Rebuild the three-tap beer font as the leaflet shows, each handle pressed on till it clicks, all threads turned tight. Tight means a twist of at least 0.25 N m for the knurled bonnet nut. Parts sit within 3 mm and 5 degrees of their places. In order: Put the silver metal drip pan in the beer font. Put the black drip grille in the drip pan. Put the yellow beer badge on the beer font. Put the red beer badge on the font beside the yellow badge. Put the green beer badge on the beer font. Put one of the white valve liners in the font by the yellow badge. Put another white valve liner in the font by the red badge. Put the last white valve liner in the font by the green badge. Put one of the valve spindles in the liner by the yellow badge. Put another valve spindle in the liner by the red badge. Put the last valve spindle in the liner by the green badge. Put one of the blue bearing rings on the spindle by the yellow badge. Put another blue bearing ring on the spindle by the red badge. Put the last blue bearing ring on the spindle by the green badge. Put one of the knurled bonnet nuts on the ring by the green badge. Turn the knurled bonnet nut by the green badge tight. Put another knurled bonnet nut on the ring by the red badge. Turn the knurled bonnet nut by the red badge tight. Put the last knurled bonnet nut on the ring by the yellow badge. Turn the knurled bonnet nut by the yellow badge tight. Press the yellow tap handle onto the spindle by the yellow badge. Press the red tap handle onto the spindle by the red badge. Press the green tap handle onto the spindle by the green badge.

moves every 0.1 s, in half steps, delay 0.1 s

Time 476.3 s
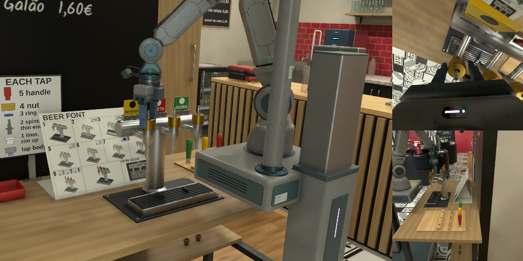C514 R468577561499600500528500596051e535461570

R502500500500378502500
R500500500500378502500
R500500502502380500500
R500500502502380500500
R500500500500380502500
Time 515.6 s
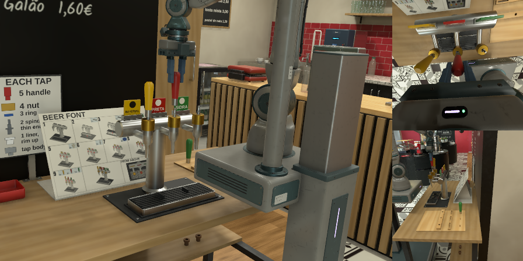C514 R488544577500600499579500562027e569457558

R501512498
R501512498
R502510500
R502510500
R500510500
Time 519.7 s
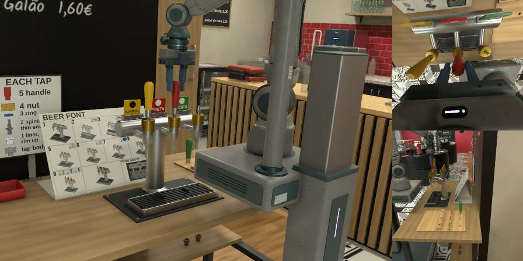C514 R488551576499600500578501562036e567456559

R500448502
R503426514
R506420532
R508448564
R512488590500500498506
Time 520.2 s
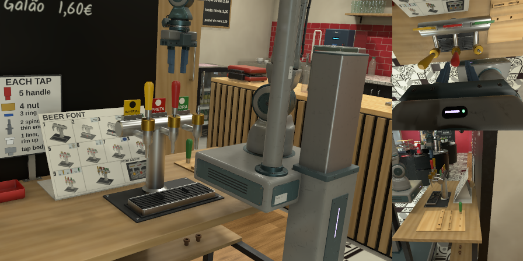C514 R489535581499600500578501562036e571457557

R513520602
R513536600
R513546594
R513552592
R512556590
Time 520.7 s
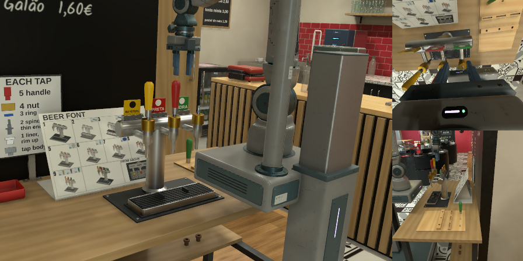C514 R493542607500600499578500562042e565456562

R512558588
R513562585
R513564585
R511564584502500501500
R511566584
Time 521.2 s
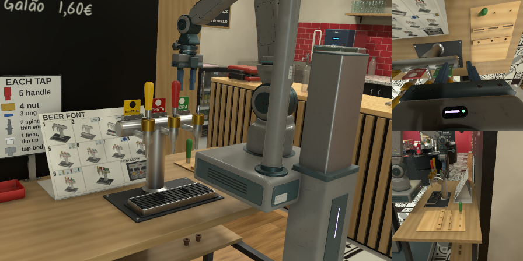C514 R496559630500600499578500562042e552458575

R510568582
R510570580
R511570578
R511572576
R510574574
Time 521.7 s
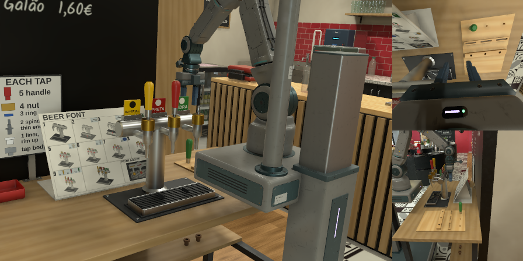C514 R500577651500600500578500562042e540464592

R510576572
R509578568
R508580566
R506580558
R505574546
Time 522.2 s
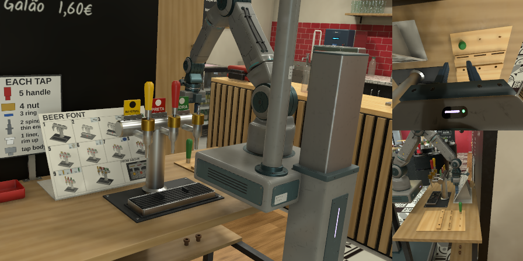C514 R503599670501600500578500562042e532477612

R503560528
R503542514
R501520506
R500506502
hold
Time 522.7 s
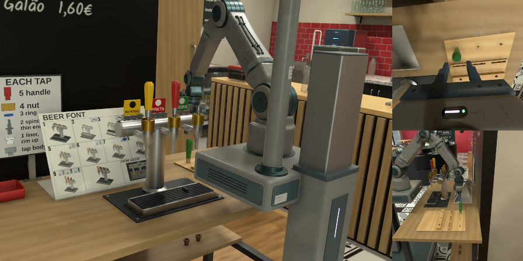C514 R504610676500600500578500562042e529487622

hold
hold
R496522501
R493544504500502500500
R493554504
R497552503
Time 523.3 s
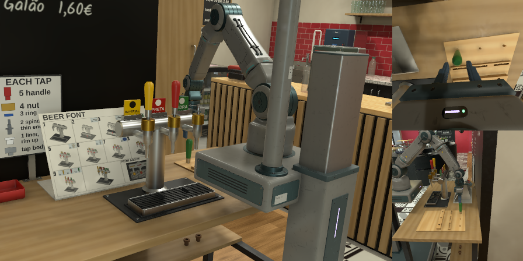C514 R503616676501600500579500562042e527490624

R500546500
R500538500
R500522500
hold
hold
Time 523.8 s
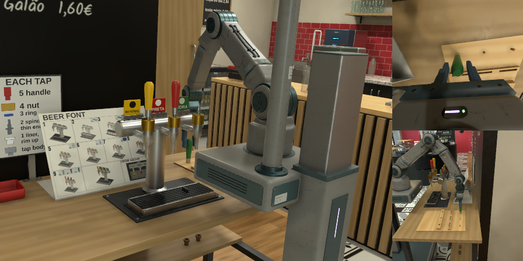C514 R502626677500600500579500562042e524496629

R500498498500500502460
R500500498500500502460
R500500500500500500472
hold
hold
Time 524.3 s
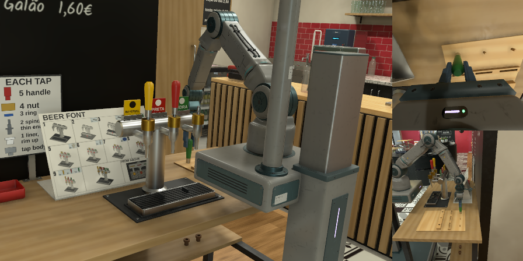C514 R502626676500600500579500562027e525496629

hold
R502474500
R503444495
R509420479
R517408463
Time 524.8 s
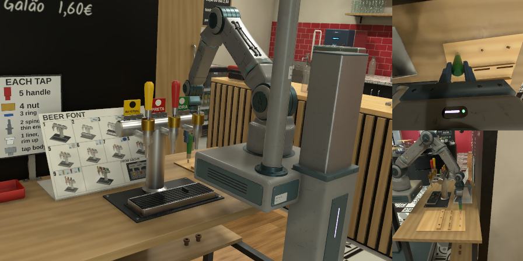C514 R503618676500600500579500562027e526492627

R518404450
R516406442
R513410437
R512412433
R509414430
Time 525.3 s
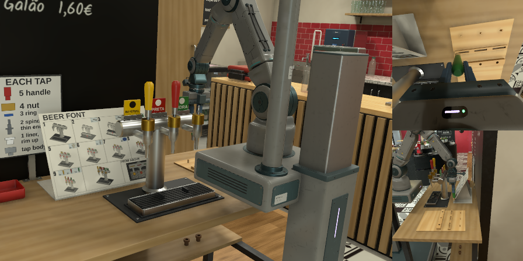C514 R507593661499600501579500562027e535474608

R507416428
R506418426
R506420424
R505422420
R502422419
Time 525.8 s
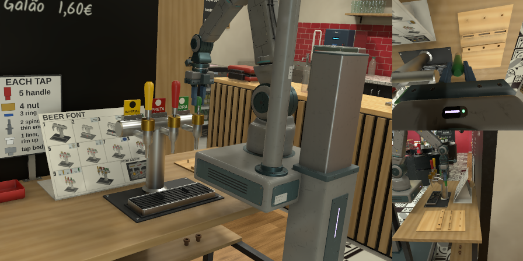C514 R508571641499600501579500562027e547461585

R502424417
R502428417
R501430413
R500432411
R499436407
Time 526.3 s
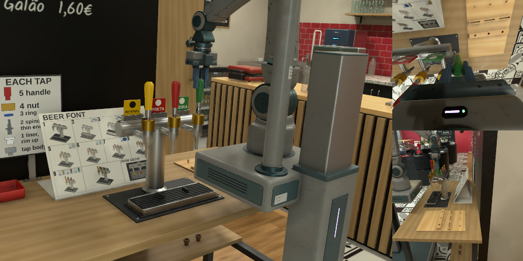C514 R508552618499600501579500562027e564456564

R499442407
R497456408
R496474412
R497500437
R499518463
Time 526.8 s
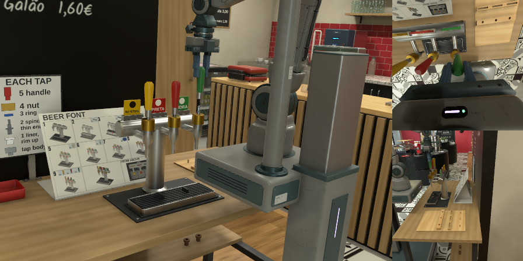C514 R508541595499600501579500562027e579458550

R499516486
R499506496
hold
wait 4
R500502500
R500506500
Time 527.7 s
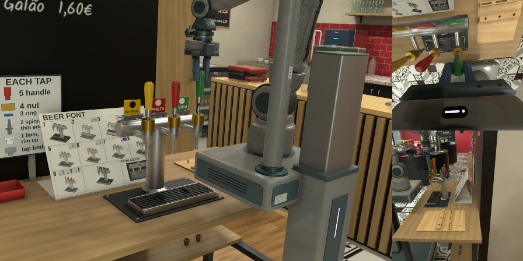C514 R507544592499600500579501562027e580459549

R500510500
R501512498
R501512498
R502510500500498500500
R500510500
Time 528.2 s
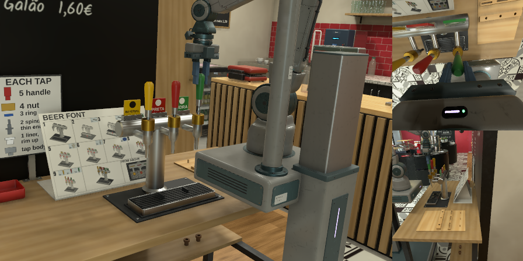C514 R508546591499600500579501562027e580458549

R500510500
R500512500
R500512500
R500510500
R500510500
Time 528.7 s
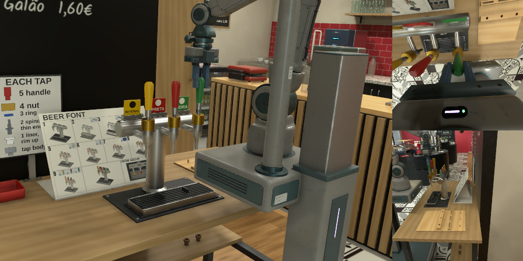C514 R508549591499600500578501562027e579458550

R500508500
hold
hold
R500504500
R500510500
R500514500
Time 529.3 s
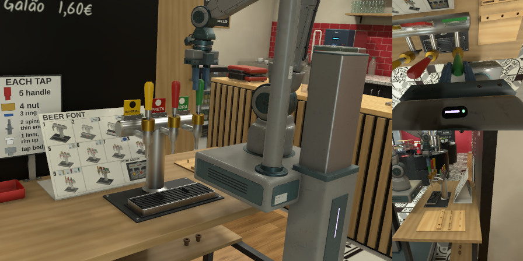C514 R508551591499600500578500562027e578458551

R500516500
R500518500
R500520500
hold
R500518500
R500512500
R500504500
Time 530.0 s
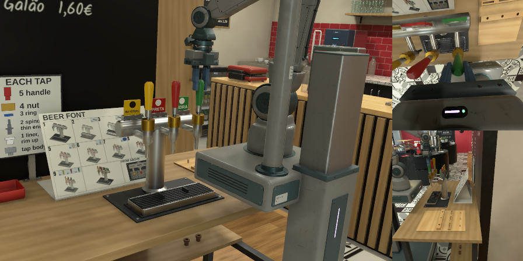C514 R508551591499600500578501562027e578458551

R500498500
R500496500
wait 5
R500500500
hold
hold
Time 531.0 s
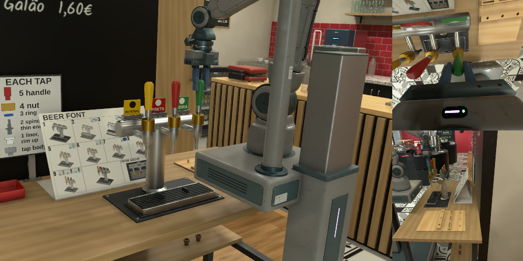C514 R508551591499600500578501562027e578458551

hold
R500500500500500500510
R500500500500500500509
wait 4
R500476500
R501448498500500498500
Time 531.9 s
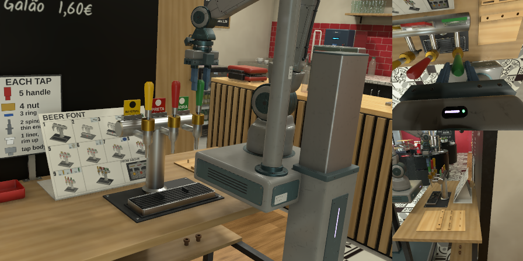C514 R508551591499600500578501562036e578458551

R508426490
R517418479500500500500
R533424461
R546440445500500500540
R550466438500500500540
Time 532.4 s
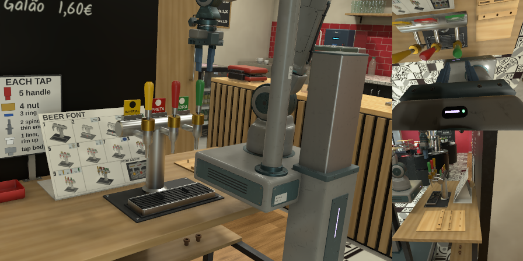C514 R511533587499600500578500562036e587461544

R549488442500500500538
R535510458
R519522477
R506518492
hold
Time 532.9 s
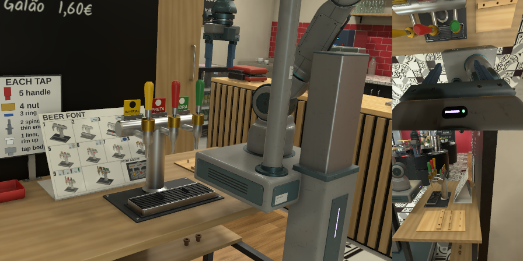C514 R521531574499600501578501562079e601468534

hold
hold
hold
hold
hold
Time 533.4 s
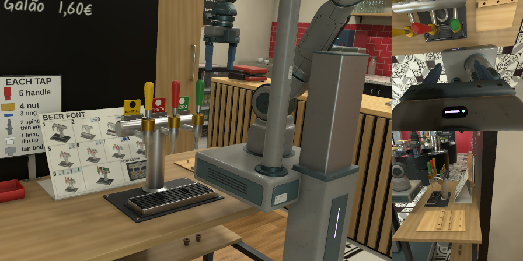C514 R522532574499600500578501562079e601468534

hold
hold
hold
hold
hold
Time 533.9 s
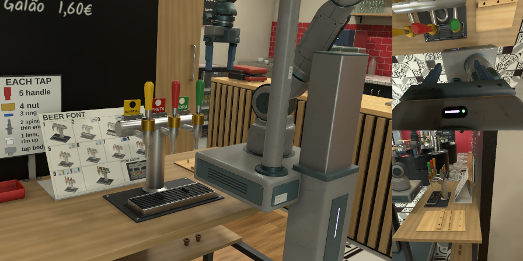C514 R522532574499600500578501562079e601468534

done
